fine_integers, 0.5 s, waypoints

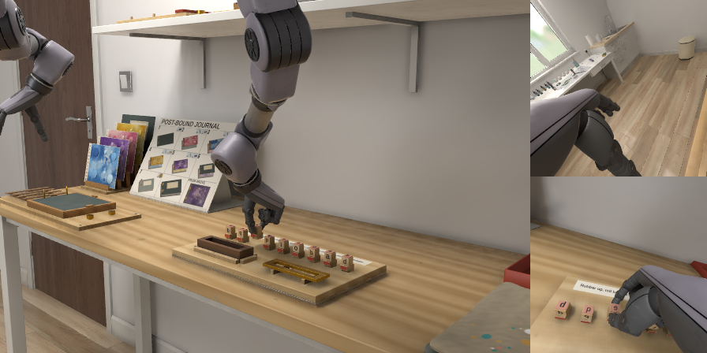R 266 -360 66, 29 9 -95, 27 -96 -1, 3, tips 15 34 124, 22 61 125, 5 44 71, -11 40 64, -27 37 57. L 578 177 257, 16 -2 -99, -1 -100 2, 96, tips 15 12 123, 26 -105 124, 5 -106 125, -16 -106 122, -40 -102 103. Camera -960 -29 406, 95 -27 -17, -27 -96 0
26600,-36040,6583,-30237,-4050,-4689,289,1479,3448,12439,2169,6096,12528,500,4379,7110,-1135,4004,6366,-2703,3735,5716,57794,17737,25697,31117,-72,2496,9600,1501,1196,12309,2592,-10541,12444,500,-10618,12530,-1612,-10641,12165,-3973,-10203,10318

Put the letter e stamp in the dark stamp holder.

25924,-28853,10161,-30221,-4058,-4708,0,1606,3960,12279,2172,5647,12364,500,4383,6814,-1141,4109,6030,-2704,3835,5477,57785,17731,25699,31119,-82,2499,9600,1500,1195,12309,2592,-10540,12445,500,-10616,12531,-1612,-10641,12165,-3972,-10202,10318
